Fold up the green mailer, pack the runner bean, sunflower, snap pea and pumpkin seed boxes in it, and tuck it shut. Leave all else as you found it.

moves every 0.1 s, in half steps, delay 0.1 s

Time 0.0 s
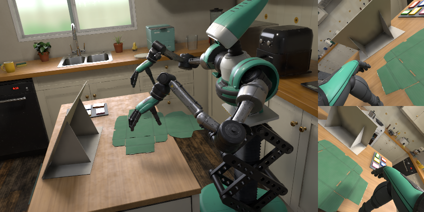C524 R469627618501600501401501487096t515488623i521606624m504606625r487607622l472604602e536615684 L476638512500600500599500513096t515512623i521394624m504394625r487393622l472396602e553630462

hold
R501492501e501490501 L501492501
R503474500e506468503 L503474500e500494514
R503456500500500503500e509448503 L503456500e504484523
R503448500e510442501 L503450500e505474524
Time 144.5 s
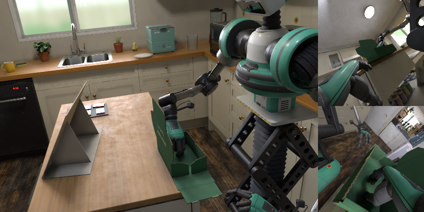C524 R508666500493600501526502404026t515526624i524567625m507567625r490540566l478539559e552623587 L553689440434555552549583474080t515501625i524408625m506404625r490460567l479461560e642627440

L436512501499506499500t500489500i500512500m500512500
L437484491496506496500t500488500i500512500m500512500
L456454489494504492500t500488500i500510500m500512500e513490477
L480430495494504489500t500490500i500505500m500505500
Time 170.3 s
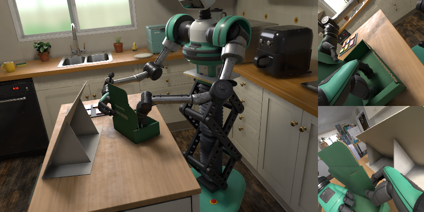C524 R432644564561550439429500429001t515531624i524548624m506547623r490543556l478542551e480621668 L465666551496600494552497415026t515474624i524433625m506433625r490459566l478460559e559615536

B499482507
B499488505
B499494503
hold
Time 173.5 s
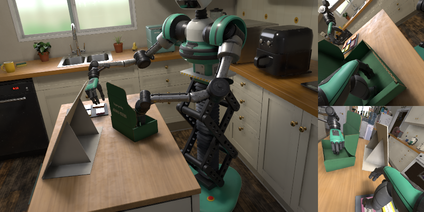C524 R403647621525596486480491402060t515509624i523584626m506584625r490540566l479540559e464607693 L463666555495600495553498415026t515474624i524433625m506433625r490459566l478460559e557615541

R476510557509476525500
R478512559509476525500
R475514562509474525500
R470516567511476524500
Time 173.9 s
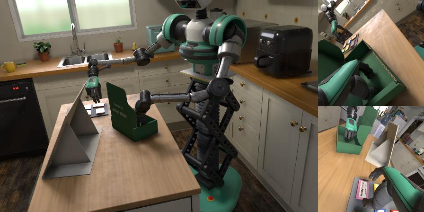C524 R397650635508600496500496400060t515509624i523584626m506584625r490540566l479540559e463604698 L463666554495600495553498415026t515474624i524433625m506433625r490459566l478460559e557615541

R470520567508484515500
R471522563504492507500
R477518545 Li500494501
R485510525
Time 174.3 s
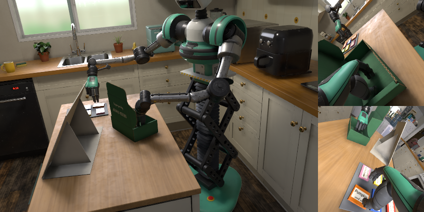C524 R392653648500600500508500400060t515509624i523584626m506584625r490540566l479540559e463602700 L463666554495600495553498415026t515474624i524433625m506433625r490459566l478460559e557615541

R492506512
Li500494502
hold
hold
R499500499
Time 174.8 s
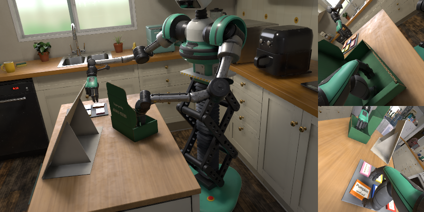C524 R391654650500600500508500400060t515509624i523584626m506584625r490540566l479540559e463602700 L463666555495600495553498415026t515474624i523433625m506433625r490459566l478460559e557615541

Re499502507 L501512499e501510499
R497498500e498510511 Le503518494
R497498500500500500500e498522511 Li501494502e503526491
R499498499e498526511 L500510497e501530490
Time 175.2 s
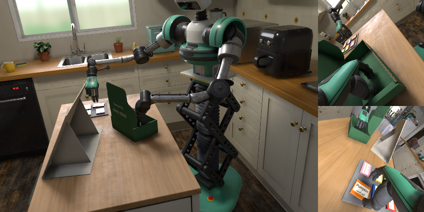C524 R391654650500600500508500400060t515509624i523584626m506584625r490540566l479540559e462604702 L463666555495600495553498415026t515474624i523433625m506433625r490459566l478460559e558618540

Re496530513 Le501534490
Re495530511 Li501493501e501536487
Re495530511 L501512499e501536487
Re495528509 Le500534489
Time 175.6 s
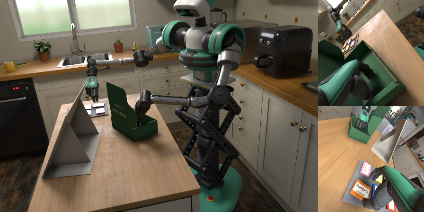C524 R391654650500600500508500400060t515509624i523584626m506584625r490540566l479540559e461611704 L463666554495600495553498415026t515474624i523433626m506433625r490459566l478460559e557625537

R497500500e496524507 L501514499e498530490
Re495518506 Le498524493
R499502499 Li502493501
hold
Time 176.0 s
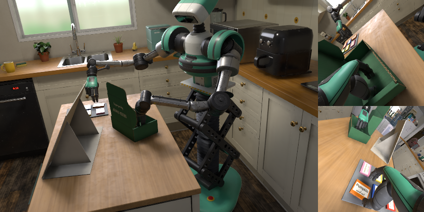C524 R390654650500600500508500400060t515509624i523584626m506584625r490540566l479540559e460615706 L463666555495600495553498415026t515474624i523433625m506433625r490459566l478460559e557630535

hold
hold
hold
R503516500
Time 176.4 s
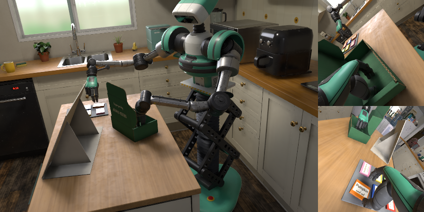C524 R390654650500600500508500400060t515509624i523584626m506584625r490540566l479540559e460614705 L463666554495600495553498415026t515474624i524432625m506433625r490459566l478460559e557629535

R506530497 Li501494502
R506534497
R501534499
R499534499 Li500494501
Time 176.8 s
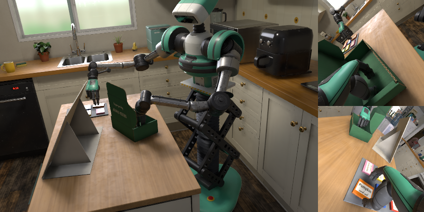C524 R391660649500600500508500400060t515509624i523584626m506584625r490540566l479540559e461617705 L463666554495600495553498415026t515474624i524432626m506433625r490459566l478460559e557629535

R499532499
R500526500
R499518499
R499510499
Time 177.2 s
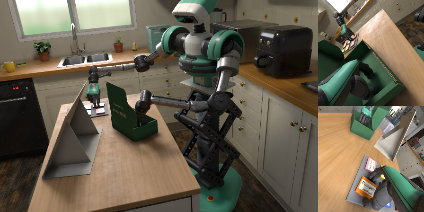C524 R391665649500600500508500400060t515509624i523584626m506584625r490540566l479540560e462618704 L464666554495600495553498415026t515474624i523432625m506433625r490459566l478460559e557629535

hold
Li502495502
Rt500501500
Rt500504500i500498499m500497500
R500504500t500509500i500492500m500492500
R500500500t500503500i501500500m500499500 Li501495501
Rt501508500i500498500m500497500r500501499l500500499
